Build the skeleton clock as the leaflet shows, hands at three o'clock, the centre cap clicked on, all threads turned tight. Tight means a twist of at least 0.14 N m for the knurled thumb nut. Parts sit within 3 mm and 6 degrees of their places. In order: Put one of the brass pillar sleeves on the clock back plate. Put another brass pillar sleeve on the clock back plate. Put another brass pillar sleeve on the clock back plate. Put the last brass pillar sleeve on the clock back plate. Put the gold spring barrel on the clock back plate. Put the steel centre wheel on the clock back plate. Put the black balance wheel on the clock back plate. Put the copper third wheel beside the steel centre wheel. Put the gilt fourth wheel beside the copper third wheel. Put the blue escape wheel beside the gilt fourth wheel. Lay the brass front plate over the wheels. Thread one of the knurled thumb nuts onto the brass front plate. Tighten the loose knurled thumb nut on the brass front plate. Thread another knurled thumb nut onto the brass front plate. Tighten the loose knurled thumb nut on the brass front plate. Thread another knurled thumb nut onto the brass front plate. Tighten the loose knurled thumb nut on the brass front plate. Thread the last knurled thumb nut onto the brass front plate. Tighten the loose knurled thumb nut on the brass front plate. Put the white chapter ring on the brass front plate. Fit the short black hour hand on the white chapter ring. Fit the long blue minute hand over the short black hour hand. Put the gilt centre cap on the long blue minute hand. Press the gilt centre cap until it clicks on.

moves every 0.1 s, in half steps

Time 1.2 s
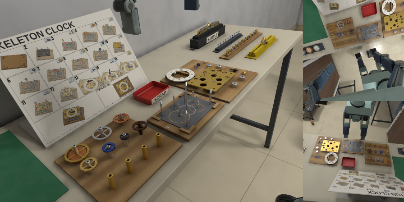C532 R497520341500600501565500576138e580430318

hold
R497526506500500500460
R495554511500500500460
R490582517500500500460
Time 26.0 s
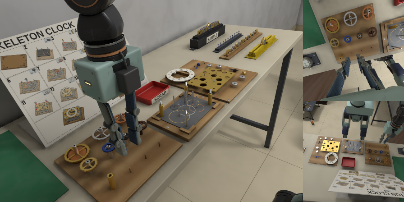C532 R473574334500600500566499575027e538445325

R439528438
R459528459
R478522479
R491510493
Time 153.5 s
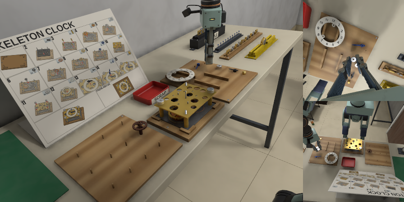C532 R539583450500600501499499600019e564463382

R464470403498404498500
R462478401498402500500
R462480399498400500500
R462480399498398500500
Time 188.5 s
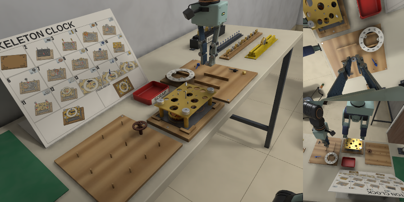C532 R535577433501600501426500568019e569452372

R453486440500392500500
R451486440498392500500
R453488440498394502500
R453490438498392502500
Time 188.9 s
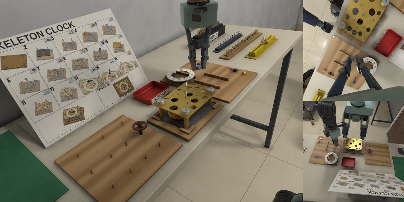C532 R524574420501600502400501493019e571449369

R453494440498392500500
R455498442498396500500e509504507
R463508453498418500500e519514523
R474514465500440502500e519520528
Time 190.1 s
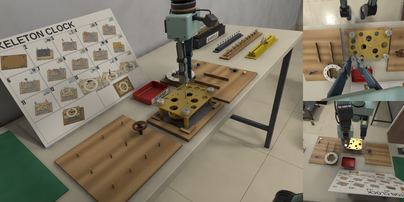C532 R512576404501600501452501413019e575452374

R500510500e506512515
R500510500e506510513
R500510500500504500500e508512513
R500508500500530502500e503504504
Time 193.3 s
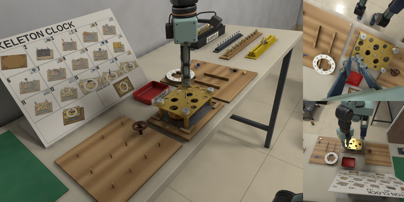C532 R512579403500600501494501400019e538450343

R500500500500614498500
R500500500500614500500
R500500500502612500500
R500500500500598498500e463522471
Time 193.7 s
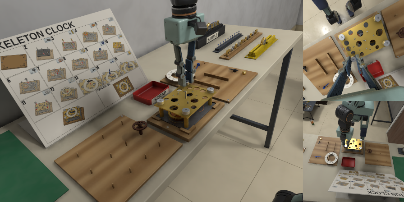C532 R512579403500600501415500447019e531453337

R500500500500576500500e452532466
R500500500502544500500
hold
hold
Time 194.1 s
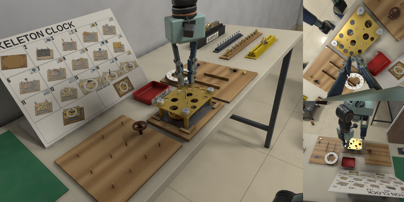C532 R512579403500600501404500472019e524457332

hold
R500500500498500500510
R500500500498500500507
hold
R500500500
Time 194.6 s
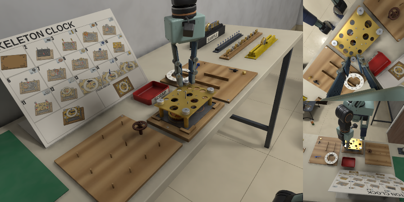C532 R512579403500600500404500472026e524458333

R500500500500482500500
R500500498500452500500
R500500498500424500500
R500500500500402500500
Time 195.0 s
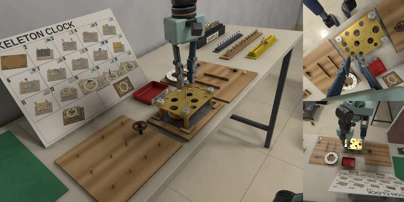C532 R512579403500600500418500443026e527455335

R500500500500390500500
R502500500500386500500
R502500498500388500500
R500498500500388500500
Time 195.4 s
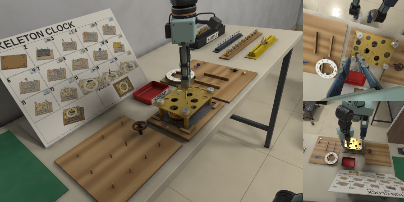C532 R512579403500600500490500401026e534451340

R500498500500388500500
R500500500500386500500
R500500500500386500500
R500500502498388500500
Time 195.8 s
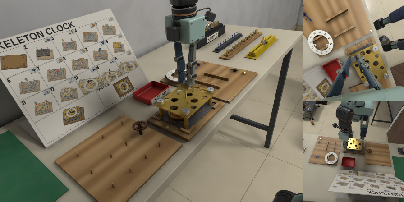C532 R512579403500600501570501428026e541449345

R500500500498388500500
R500500500500386500500
R500500500500386500500
R500500500498386500500
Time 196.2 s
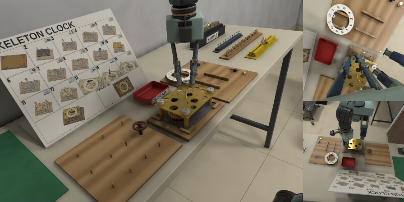C532 R512579403500600501600499506026e546447350

R500500500498386500500
R502500500500388500500
R500500500500386502500
R500500500498386500500
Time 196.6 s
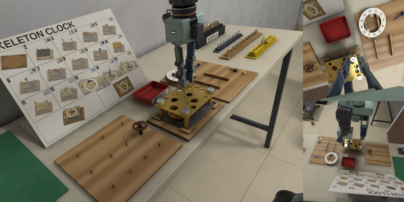C532 R512579403500600501569499573026e552447355

R500500502498386500500
R500500500500388500500
R500500500500386500500
R498500500500386500500
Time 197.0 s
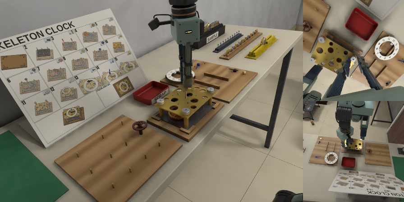C532 R512578403501600501478499598026e557447360

R498500500500386500500
R500500500498388500500
R500500500498386500500
R500500500500388502500e522506517
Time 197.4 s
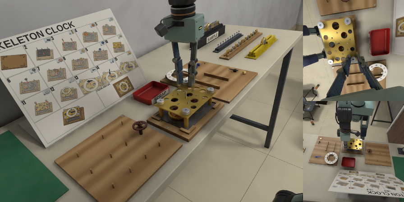C532 R512578404501600501412500547026e563448365

R500500498500386502500
R500500498500388500500
R502502500500388500500
R500502500500384500500
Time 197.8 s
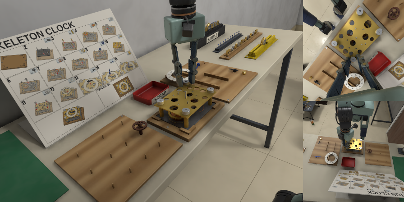C532 R512579403500600501407500463026e568450369

R500500500500394500500
R500500500498412500500e536520535
R500500500500440500500e540524537
R500500500500474502500
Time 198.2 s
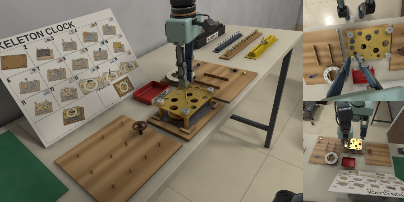C532 R512578404500600501450501414026e576454376

R500500498500494500488e513508510
R500500500500500500500e505504505
hold
hold
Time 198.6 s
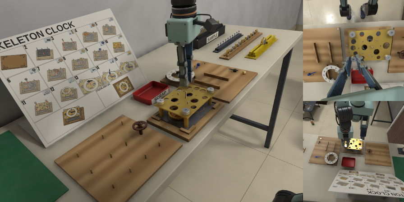C532 R512578404500600501452501412019e577455378

hold
R500500500500500500493
R500500500500518500504
R500500500500548500500
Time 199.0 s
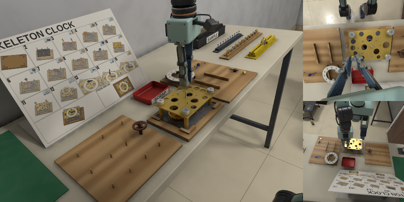C532 R512578404500600501447501415019e577455377

R500500500500576500500
R500500500500598500500
R500500500500610500500
R500500500500614500500
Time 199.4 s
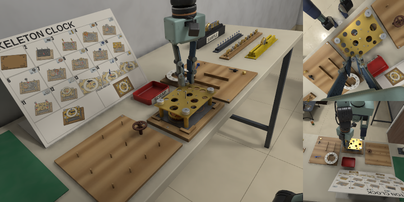C532 R512578404500600501405500468019e572452372

R500500500500614500500
R500500500500614498500
R500500500500614498500
R500500500500614500500
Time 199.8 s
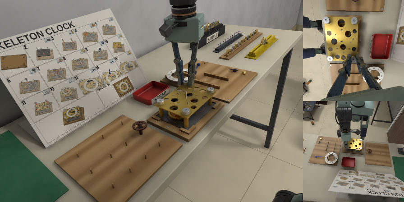C532 R512579403500600501409500542019e565449367

R500500500500614500500
R500500500500614498500
R500500500500614498500
R500500500500614500500
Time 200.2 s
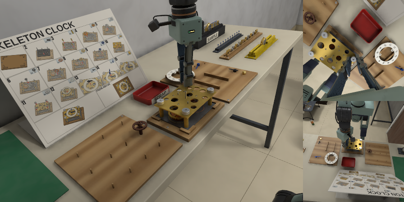C532 R512579403500600500484500599019e560448362

R500500500500616500500
R500500500500614498500
R500500500500614498500
R500500500500612500500
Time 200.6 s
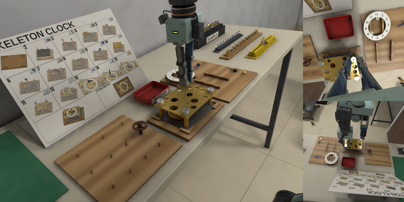C532 R512579403500600500566500575019e554447357

R500500500502612500500
R500500500502614500500
R500500500500614500500
R500500498500612500500
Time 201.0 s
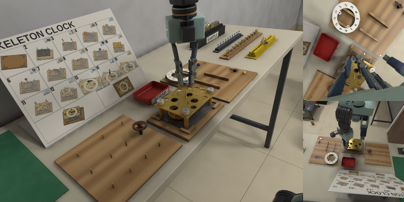C532 R512579403500600500600500499019e549447352

R500500498500614500500
R500500498500614498500
R500500498500614500500
R500500498500612500500
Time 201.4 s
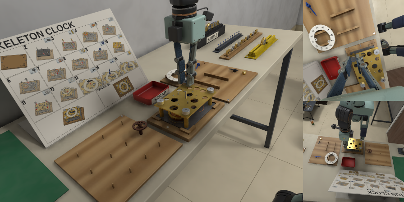C532 R512579403500600501572501430019e543448347

R500500498500612500500
R500500498500616500500
R500500498500614498500
R500500498500612498500
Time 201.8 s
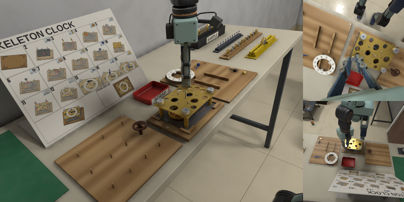C532 R512579403500600501483501401019e537450342

R500500500500614500500
R500500500500612500500
R500500500500606500500
R500502500500588500500e463524473
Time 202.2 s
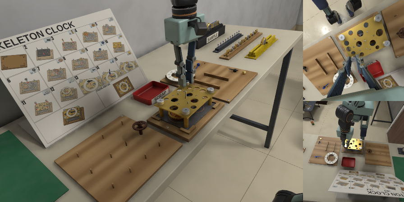C532 R512579403500600501421500439019e530454336

R500500500500560500500e461528473
R498500500500526500500
hold
hold
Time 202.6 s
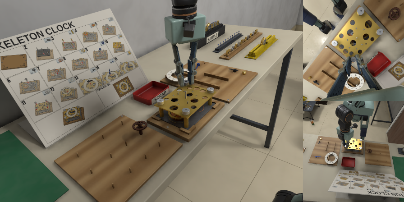C532 R512579403500600501404500472019e525457333

R500500500500500500510
R500500500500500500507
hold
hold
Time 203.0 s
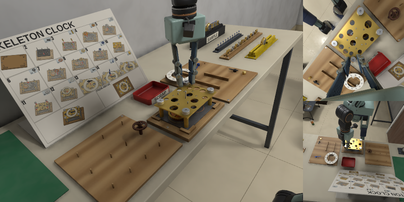C532 R512579403500600501404500472026e525457333

R500500500500494498500
R500500500500468498500e493506495
R500500500500438500500
R500500500500412500500
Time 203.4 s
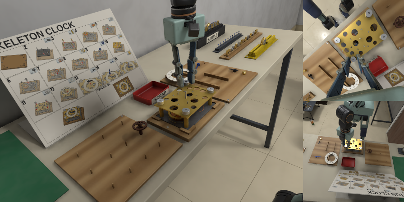C532 R512579403500600501413501450026e525457333

R502500500500394500500
R502500500500386500500
R500500500500386500500
R500498500500386500500
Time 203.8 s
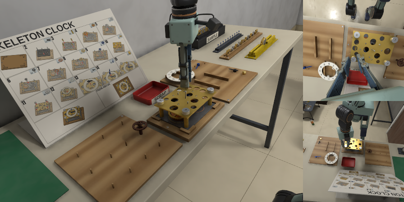C532 R512579403500600501478501402026e532452338

R500498500500386500500
R500500500498388500500
R500500500498388500500
R500500500500388500500
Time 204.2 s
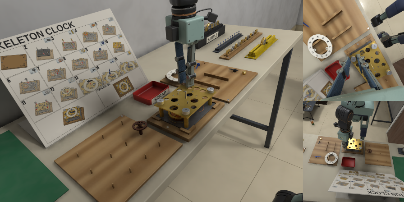C532 R512579403500600500560500420026e539449344

R502500500500384500500
R500500500500384500500
R500500500500386500500
R500500500498386500500
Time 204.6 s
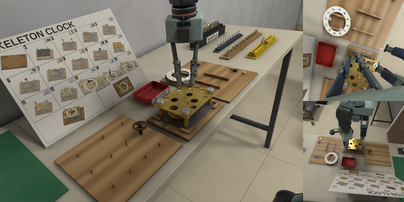C532 R512579403500600501599500485026e545448349

R500500500498388500500
R500500500500388500500
R500500500500388500500
R500500500498388500500
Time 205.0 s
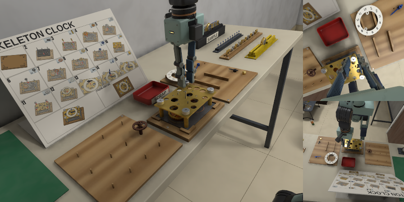C532 R512579403500600501569499573026e550447354

R500500502498386500500
R500500500500384500500
R500500500500384500500
R500500500500388500500
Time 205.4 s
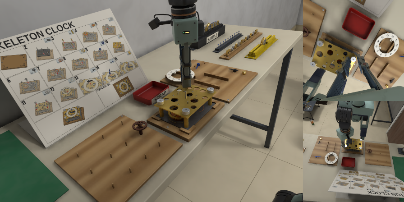C532 R512579403501600501499499600026e556447359

R500500500498388502500
R500500500498388502500
R500500500500386500500
R498500498500386500500
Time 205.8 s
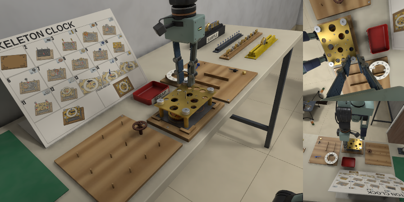C532 R512579404500600501417500556026e562448364

R500500498500386500500
R502500500500388500500
R500500500500388500500
R500502500500388502500
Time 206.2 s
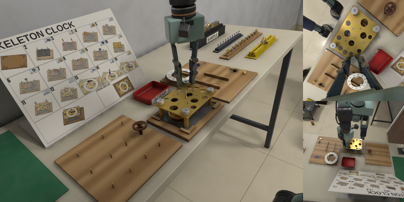C532 R512578403500600501401501484026e567450369

R500500500498388500500
R500500500500402500500
R500500500500422500500e538522535
R502500498500456500500e536522533
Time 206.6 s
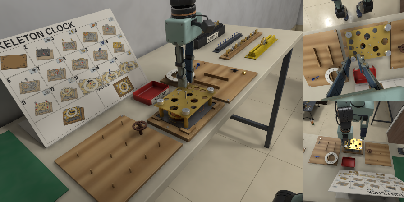C532 R512579403500600501446501416026e574453375

R500500502500486502488
hold
hold
hold
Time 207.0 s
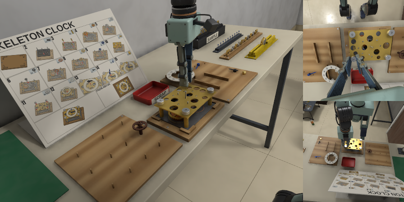C532 R512579404500600501452501412019e577455377

hold
R500500500500500500493
R500500500500506500504
R500500500500532500500
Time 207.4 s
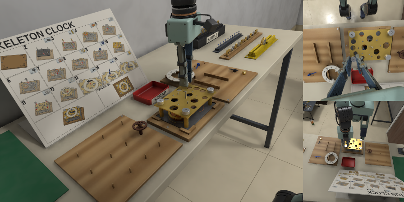C532 R512579404500600501450501413019e577455377

R500500500500562500500
R500502500500588500500
R500502500500604500500
R500502500500610500500
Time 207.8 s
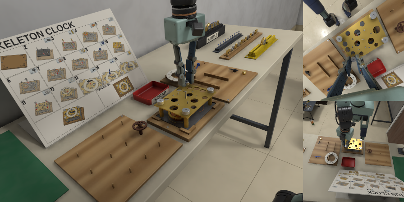C532 R512579404500600501414500449019e572452373

R500502500500616500500
R500502500500616498500
R500502500498612498500
R500502500500612500500
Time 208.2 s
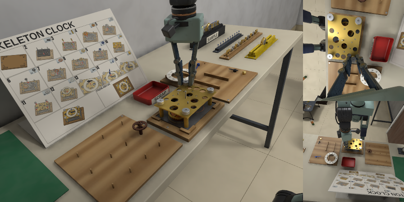C532 R512579403500600501406500533019e566449367

R500502500500612500500
R500502500500614498500
R500502500500614498500
R500502500500616498500
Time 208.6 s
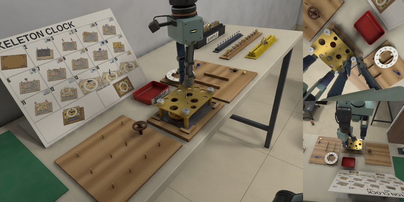C532 R512579403500600500474500596019e560448362

R500502500500614500500
R500502500500614500500
R502502500500614498500
R502502500500614498500
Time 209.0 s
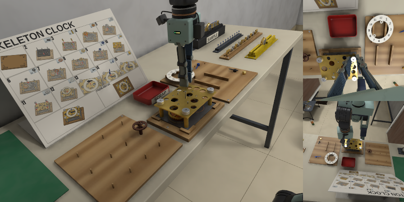C532 R512579403500600500547500588019e554447357

R502502500500614500500
R502502500500614500500
R500502500500614498500
R500502498500614498500
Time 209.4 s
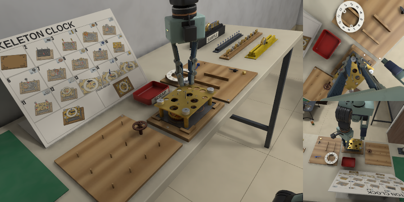C532 R512579403500600500598500520019e549447352

R500502498500612498500
R500502498500614500500
R500502498500612500500
R500502498500612498500
